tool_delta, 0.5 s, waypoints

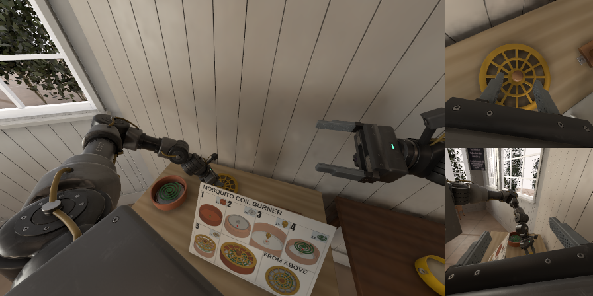R 224 205 261, -93 7 35, 32 -30 90, 110. L -21 620 488, 49 83 26, 47 0 -88, 56. Camera 693, 0 64 77, 100 0 0

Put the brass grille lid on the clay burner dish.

R500500500 L495499535500500499488
